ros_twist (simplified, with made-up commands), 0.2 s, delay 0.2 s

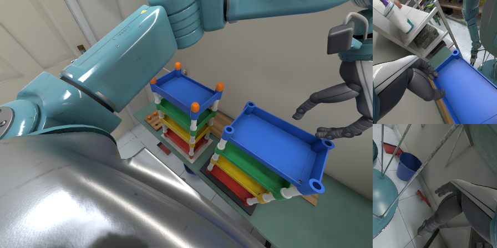R 129 -223 600, 4 -4 -100, 92 38 2, 96, tips 15 -12 123, 21 106 124, 4 106 125. L 395 -69 1242, 1 21 -98, 8 97 21, 40, tips 15 -19 124, 21 -74 126, 4 -74 125. Base. Head 38 53. Camera 95 46 1460, 47 37 -80, 62 -79 0

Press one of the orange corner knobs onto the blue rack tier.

right_twist: {linear: {x: 0.000, y: 0.000, z: 0.000}, angular: {x: 0.00, y: 0.00, z: 0.00}}
right_gripper: {position: 0.096}
right_thumb: {thumb_x: 0.000, thumb_y: 0.000, thumb_z: 0.000}
right_index: {index_x: 0.000, index_y: 0.000, index_z: 0.000}
right_middle: {middle_x: 0.000, middle_y: 0.000, middle_z: 0.000}
left_twist: {linear: {x: 0.132, y: 0.205, z: -0.030}, angular: {x: -0.02, y: -0.01, z: 0.16}}
left_gripper: {position: 0.040}
left_thumb: {thumb_x: 0.000, thumb_y: 0.000, thumb_z: 0.000}
left_index: {index_x: 0.000, index_y: 0.000, index_z: 0.000}
left_middle: {middle_x: 0.000, middle_y: 0.000, middle_z: 0.000}
cmd_vel: {linear: {x: 0.000, y: 0.000}, angular: {z: 0.00}}
head: {pan: 0.00, tilt: 0.00}
